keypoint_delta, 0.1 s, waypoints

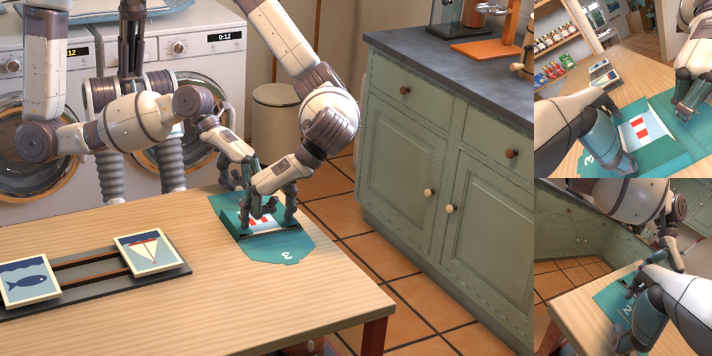R -26 923 1648, 13 98 -14, 71 -19 -68, 36, tips 24 19 140, 23 96 141, 8 54 93. L 35 899 1490, -5 99 11, 92 0 40, 58, tips 21 -5 154, 22 -112 155, 9 -54 88. Base. Camera 937, 2 47 88, 100 -4 0

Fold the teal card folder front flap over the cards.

R504472492503499494498500501t497502501i500500500m500500500 L501503500502501502494500498t500502500i500499500m500500503 B500500500
